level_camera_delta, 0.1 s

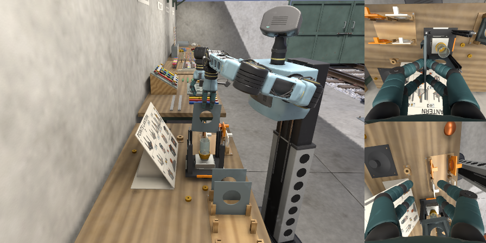R 102 382 1323, 0 100 0, 99 0 -16, 45, tips 19 -31 131, 19 31 131, -19 31 131, -19 -31 131. L 118 371 1070, -7 100 4, -4 4 -100, 0, tips 18 6 130, 19 -6 131, -19 -6 131, -19 7 130. Base. Camera 676, 0 39 92, 100 0 0

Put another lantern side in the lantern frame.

R500500500500500500501t500500500i500501500m500501500r500499500 L498505500500501498500t500482490i500530480m500530480r500473482 B500500500
